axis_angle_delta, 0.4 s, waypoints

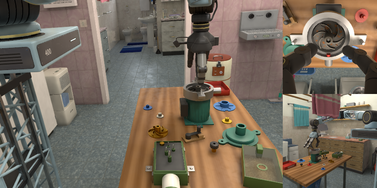R 647 188 192, 1 0 -100, 6 100 0, 48, tips 0 -36 176, 30 123 158, 0 35 178, -30 123 159. Base. Camera 486 -658 488, -8 92 -39, 100 6 -7

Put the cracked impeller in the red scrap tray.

position: -0.5 -0.4 -3.6; rotation: -0.15 0.33 0.93 2.7; gripper: 4.7; thumb: 0.0 0.0 0.0; index: 0.0 0.2 -0.2; middle: 0.0 0.0 0.0; ring: 0.0 0.2 -0.2
base: 0.0 0.0 0.0
